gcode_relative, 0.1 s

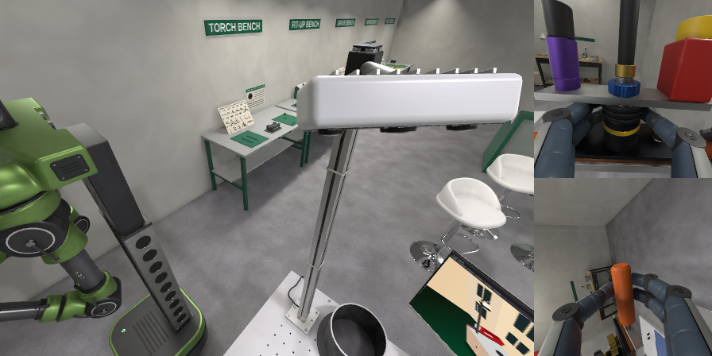R 529 -111 1173, 84 -13 -52, -52 5 -85, 16, tips 0 -16 144, 12 16 146, -12 17 146. L 557 24 1219, 98 -14 -14, -14 -99 2, 39, tips 0 27 144, 12 -29 147, -12 -28 146. Base. Camera 4 902 1866, -62 -52 -59, -65 76 1

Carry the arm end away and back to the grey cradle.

T1 G91 G1 X0.0 Y0.0 Z0.0 A0.0 B0.0 C0.0 S0.9
T2 G91 G1 X0.0 Y0.0 Z0.0 A0.0 B0.0 C0.0 S24.3
M100 (base) 6.1 -2.9 1.1
